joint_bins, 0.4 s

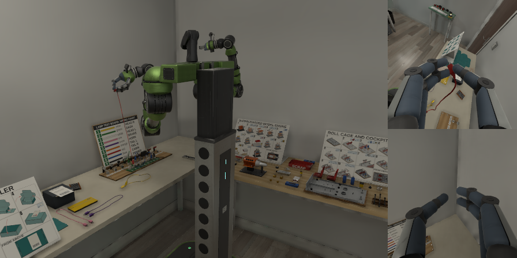R joints 92 79 125 105 -93 114, 299 -550 821, 86 -50 -13, -49 -87 8, 15, tips 0 -16 145, 12 16 147, -12 15 147. L joints -40 50 129 82 102 -60, 392 202 608, -11 88 -47, 94 25 24, 6, tips 0 9 145, 12 -17 146, -12 -10 145. Torso joints 604. Base. Camera -833 1288 804, 53 -80 -26, -83 -55 -1

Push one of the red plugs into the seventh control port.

128 128 128 128 128 128 30 128 128 128 128 128 128 128 128 128 128 128 128 128 128 128 0 128 128 128 128 128 128 128 128 128 128 128 128 128
